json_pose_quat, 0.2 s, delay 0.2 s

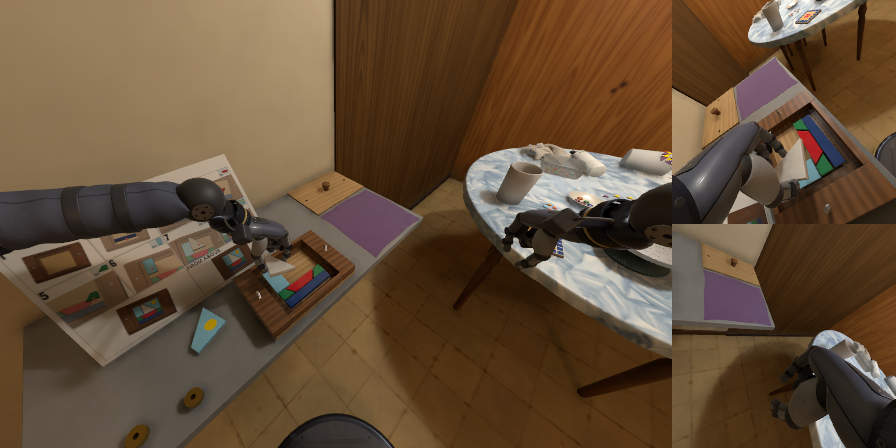R 416 -358 174, 0 -1 -100, 100 0 0, 15, tips 15 26 124, 15 68 125, 7 44 74, -10 40 66, -21 39 59. L 463 143 94, -16 3 -99, -68 72 14, 22, tips 15 -20 124, 15 -71 125, 6 -45 63, -10 -42 56, -22 -42 51. Base. Camera 133 0 523, 73 0 -68, -1 -100 0
{"right": {"position": [0.416, -0.358, 0.174], "rotation": [0.003, 0.706, 0.708, -0.001], "gripper": 0.015, "thumb": [0.015, 0.026, 0.124], "index": [0.015, 0.068, 0.125], "middle": [0.007, 0.044, 0.074], "ring": [-0.010, 0.040, 0.066], "little": [-0.021, 0.039, 0.059]}, "left": {"position": [0.463, 0.143, 0.094], "rotation": [0.071, 0.368, -0.926, -0.045], "gripper": 0.022, "thumb": [0.015, -0.020, 0.124], "index": [0.015, -0.071, 0.125], "middle": [0.006, -0.045, 0.063], "ring": [-0.010, -0.042, 0.056], "little": [-0.022, -0.042, 0.051]}, "base": [0.000, 0.000, 0.000]}

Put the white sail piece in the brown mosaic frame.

{"right": {"position": [0.417, -0.358, 0.174], "rotation": [0.002, 0.706, 0.708, -0.001], "index": [0.015, 0.067, 0.125], "middle": [0.006, 0.044, 0.074]}, "left": {"position": [0.486, 0.117, 0.059], "rotation": [0.063, 0.507, -0.858, -0.058], "gripper": 0.007, "thumb": [0.016, -0.032, 0.122], "index": [0.017, -0.060, 0.123], "ring": [-0.011, -0.042, 0.056], "little": [-0.021, -0.042, 0.051]}}
